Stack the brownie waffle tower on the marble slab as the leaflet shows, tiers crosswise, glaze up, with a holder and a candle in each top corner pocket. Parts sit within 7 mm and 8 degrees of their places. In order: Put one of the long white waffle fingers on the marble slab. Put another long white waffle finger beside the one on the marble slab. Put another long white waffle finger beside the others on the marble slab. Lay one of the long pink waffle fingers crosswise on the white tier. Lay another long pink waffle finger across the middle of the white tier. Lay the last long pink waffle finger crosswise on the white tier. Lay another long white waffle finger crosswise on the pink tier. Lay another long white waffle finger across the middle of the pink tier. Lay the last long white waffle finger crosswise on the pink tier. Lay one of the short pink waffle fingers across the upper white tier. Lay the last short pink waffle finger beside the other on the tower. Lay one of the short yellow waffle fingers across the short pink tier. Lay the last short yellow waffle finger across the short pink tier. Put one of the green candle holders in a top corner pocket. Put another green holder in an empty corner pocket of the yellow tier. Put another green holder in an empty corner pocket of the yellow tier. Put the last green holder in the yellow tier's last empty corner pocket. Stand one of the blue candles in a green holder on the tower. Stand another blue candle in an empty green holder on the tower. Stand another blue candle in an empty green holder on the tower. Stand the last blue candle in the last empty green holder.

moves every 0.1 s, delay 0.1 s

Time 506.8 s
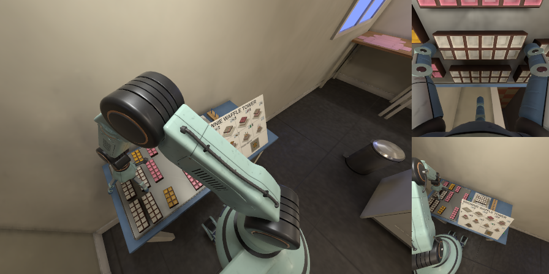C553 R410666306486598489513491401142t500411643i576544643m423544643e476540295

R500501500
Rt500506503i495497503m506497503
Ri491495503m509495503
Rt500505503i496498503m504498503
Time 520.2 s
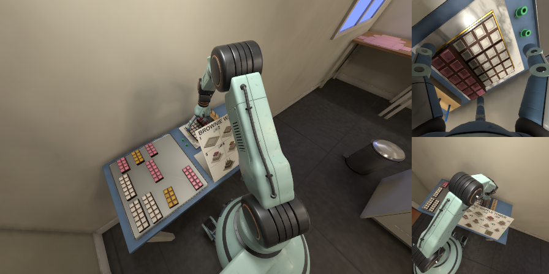C553 R492658393485598489409491539142t500411643i576544643m424544643e518541334

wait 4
R499488499
R496477494
R486479476
R476488458
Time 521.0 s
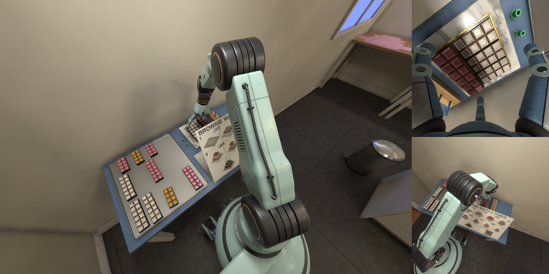C553 R491653391485598489409491539142t500411643i576544643m423544643e518538332

R470495450
R467498449
R467500450
R468500449
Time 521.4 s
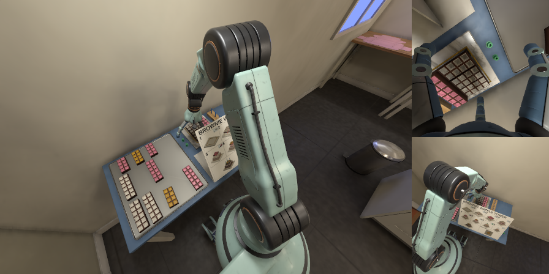C553 R479649371486598490409491540142t500411643i576544643m423544643e514528320

R471500447
R475500446
R483499444
R493499443
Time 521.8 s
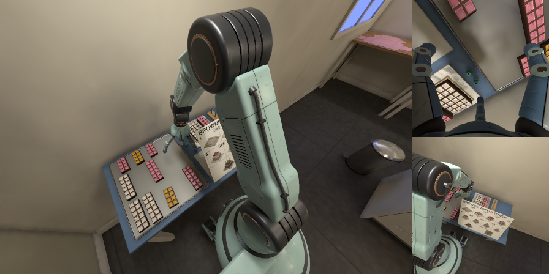C553 R466649348486598490409491540142t500411643i576544643m423544643e509522308

R504500442
R513502443
R521508446
R524515453499501500500
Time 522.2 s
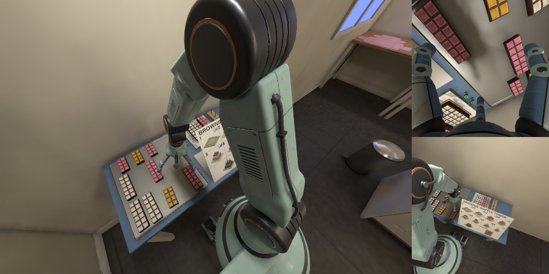C553 R467650322486598490409491540142t500411643i576544643m423544643e512515297

R519522468
R510523484
R504515495
R501505499
